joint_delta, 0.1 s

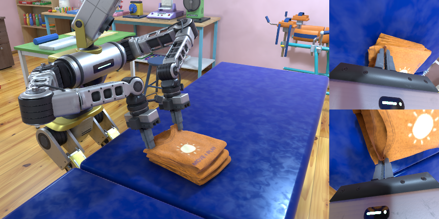R joints 98 46 -97 121 -101 81 -9, 422 -145 73, 28 3 -96, 96 -8 27, 5. L joints 113 18 -113 105 92 -63 -9, 442 15 73, 27 -8 -96, 96 -8 27, 4. Torso joints 231. Base. Camera 923 -850 615, -48 77 -43, 85 53 -1

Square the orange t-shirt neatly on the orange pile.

R498500503494517502492528 L496500504490517493485529 B500500500
